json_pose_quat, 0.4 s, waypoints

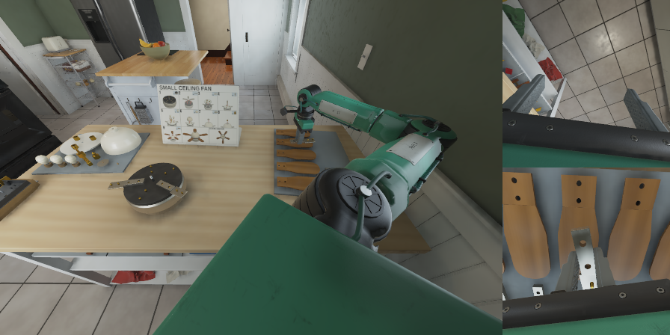R 292 -735 96, 0 -1 -100, 67 -74 1, 21. L 479 463 366, 0 0 -100, 0 100 0, 110. Base. Head -55 45. Camera 99 -67 569, 41 -58 -71, -82 -58 0
{"right": {"position": [0.292, -0.735, 0.096], "rotation": [0.004, 0.933, 0.361, -0.003], "gripper": 0.021}, "left": {"position": [0.479, 0.463, 0.366], "rotation": [0.001, 0.001, -1.000, 0.000], "gripper": 0.110}, "base": [0.000, 0.000, 0.000], "head": [-0.957, 0.786]}

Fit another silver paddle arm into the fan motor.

{"right": {"position": [0.376, -0.615, 0.114], "rotation": [0.002, 0.897, 0.442, -0.001], "gripper": 0.000}, "left": {"position": [0.479, 0.463, 0.367], "rotation": [0.001, 0.000, -1.000, 0.000]}}
